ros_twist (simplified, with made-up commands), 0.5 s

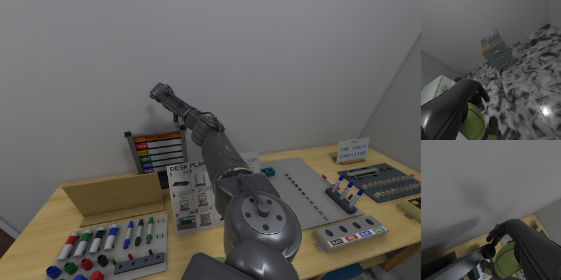R 479 -683 324, -3 1 -100, -29 -96 0, 36, tips 15 21 124, 23 72 125, 6 71 125, -10 42 58, -22 41 53. L 522 565 351, -3 -3 -100, -66 -75 4, 19, tips 17 -23 106, 17 -71 108, 6 -44 74, -10 -40 66, -21 -39 60. Base. Head -66 31. Camera 60 -83 679, 34 -78 -52, -92 -40 0

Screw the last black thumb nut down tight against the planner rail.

right_twist: {linear: {x: 0.000, y: -0.001, z: 0.002}, angular: {x: 0.01, y: -0.01, z: 0.48}}
right_gripper: {position: 0.039}
right_thumb: {thumb_x: 0.000, thumb_y: 0.000, thumb_z: 0.000}
right_index: {index_x: 0.000, index_y: 0.000, index_z: 0.000}
right_middle: {middle_x: 0.000, middle_y: -0.001, middle_z: 0.002}
right_ring: {ring_x: 0.000, ring_y: -0.002, ring_z: 0.010}
right_little: {little_x: 0.001, little_y: -0.004, little_z: 0.009}
left_twist: {linear: {x: -0.001, y: 0.001, z: 0.000}, angular: {x: 0.00, y: 0.00, z: 0.00}}
left_gripper: {position: 0.020}
left_thumb: {thumb_x: 0.000, thumb_y: 0.000, thumb_z: 0.000}
left_index: {index_x: 0.000, index_y: 0.000, index_z: 0.000}
left_middle: {middle_x: 0.000, middle_y: 0.000, middle_z: 0.000}
left_ring: {ring_x: 0.000, ring_y: 0.000, ring_z: 0.000}
left_little: {little_x: 0.000, little_y: 0.000, little_z: 0.000}
cmd_vel: {linear: {x: 0.000, y: 0.000}, angular: {z: 0.000}}
head: {pan: 0.00, tilt: 0.00}
